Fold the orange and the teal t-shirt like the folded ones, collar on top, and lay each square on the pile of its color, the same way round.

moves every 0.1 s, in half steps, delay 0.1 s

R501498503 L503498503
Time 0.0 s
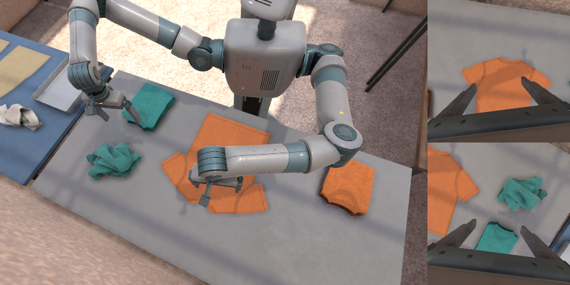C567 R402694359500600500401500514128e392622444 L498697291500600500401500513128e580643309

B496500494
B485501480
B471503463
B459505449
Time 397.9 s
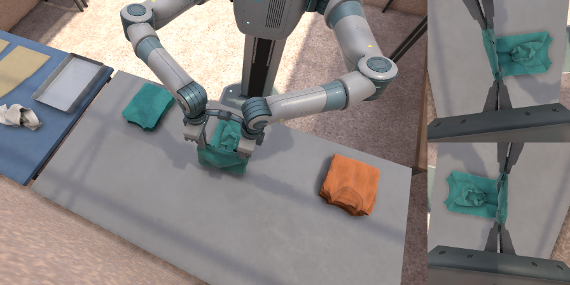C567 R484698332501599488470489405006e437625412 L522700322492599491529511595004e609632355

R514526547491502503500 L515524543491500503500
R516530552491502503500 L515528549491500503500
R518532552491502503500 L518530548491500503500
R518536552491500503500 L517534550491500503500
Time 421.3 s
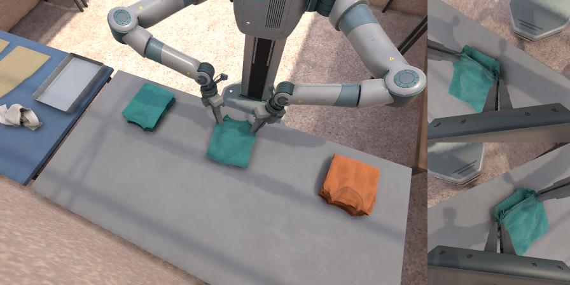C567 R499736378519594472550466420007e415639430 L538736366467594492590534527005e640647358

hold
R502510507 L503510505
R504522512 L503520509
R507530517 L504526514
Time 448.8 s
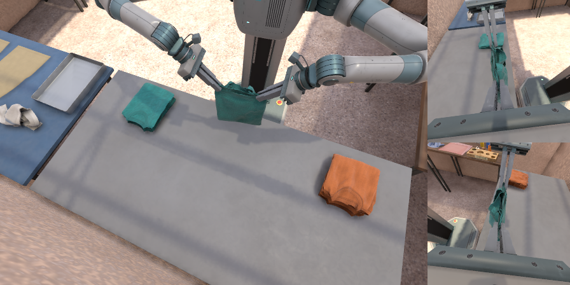C567 R501680385563575479469500405007e399627460 L538680374436574521532500595008e665634369

hold
hold
hold
hold
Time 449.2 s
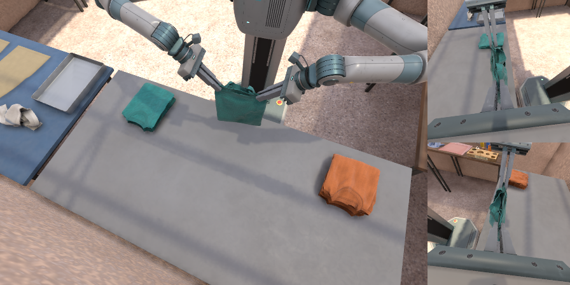C567 R501680385563575479469500405007e399627460 L538680374436574521532500595008e665634369

hold
B500499500
B500494499
B499485497
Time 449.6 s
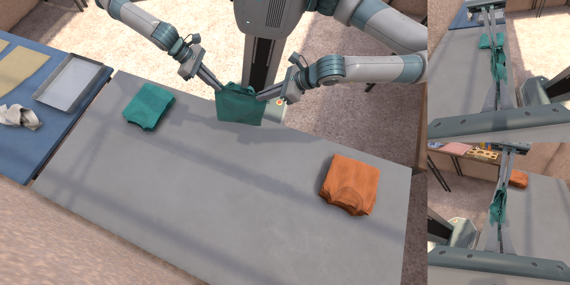C567 R501680385563575479469500405007e398627460 L537680374436574521532500595008e664634369

B499474494
L492496506 B498464492
R490498505499502497500 B498455490
B498448488
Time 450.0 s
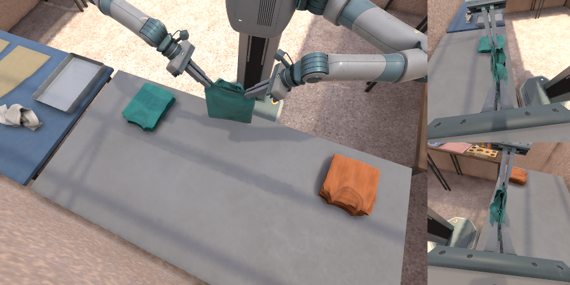C567 R485680392562575478467500406007e384627469 L521680380437574523534500594008e648634372

B498442486
B497437485
B497434485
B496432485
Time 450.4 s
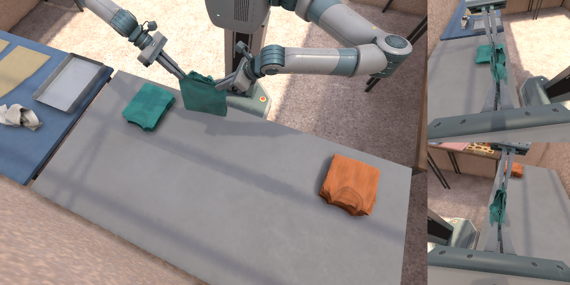C567 R455680405562574474462499407007e358627487 L491680391438574525538500593008e618634378

B496432484
B497433484
B497436485
B497440487
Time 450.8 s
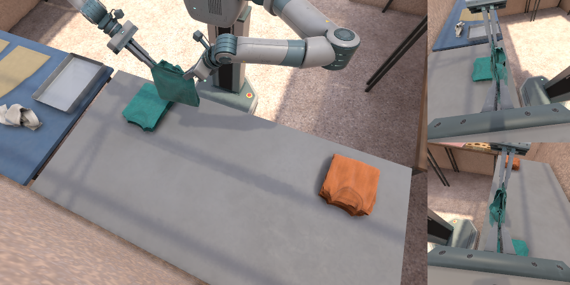C567 R424680421561574471458499409007e331627507 L459680405439574528542500591008e585634386

B498446488
R506498502 B498453489
B498462491
B499471493
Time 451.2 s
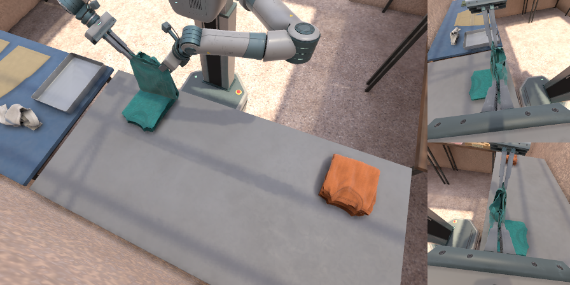C567 R402680433560574469455499411007e312627522 L436680416440575530545500589008e563634393

B500481496
hold
hold
hold
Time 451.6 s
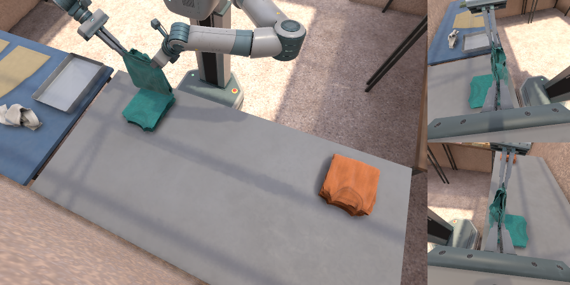C567 R397680436559574469454500411007e307627525 L432680419440574530546500589008e557634395

hold
R497498503500500500500
hold
hold
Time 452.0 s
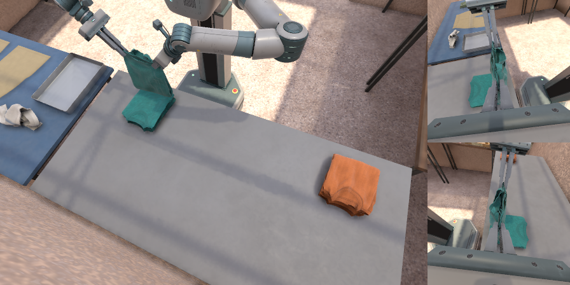C567 R398680435559574469454500411007e307627525 L432680419440574530546500589008e557634395

hold
hold
hold
hold
